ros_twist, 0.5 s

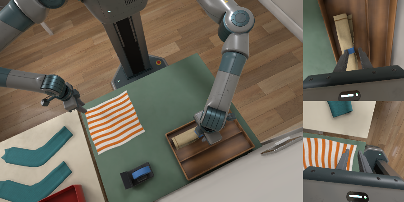R 347 -395 837, 0 0 -100, -100 -1 0, 32. L 734 84 832, 0 0 -100, 100 1 0, 37. Base. Camera 841 -117 1702, -39 6 -92, 41 91 -11

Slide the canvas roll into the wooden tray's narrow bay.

right_twist: {linear: {x: 0.000, y: 0.000, z: 0.000}, angular: {x: 0.00, y: 0.00, z: 0.00}}
right_gripper: {position: 0.032}
left_twist: {linear: {x: -0.014, y: 0.050, z: 0.026}, angular: {x: 0.00, y: 0.00, z: 0.00}}
left_gripper: {position: 0.067}
cmd_vel: {linear: {x: 0.000, y: 0.000}, angular: {z: 0.000}}
